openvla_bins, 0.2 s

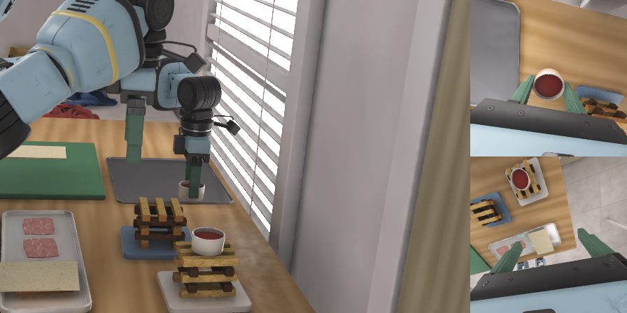R -154 -20 1129, -10 96 28, 15 29 -94, 110. L -93 67 1610, -9 96 28, 19 29 -94, 55. Base. Camera 589, 10 -96 -28

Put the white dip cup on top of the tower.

128 128 128 128 128 128 255 125 108 101 128 128 128 121 128 128 128
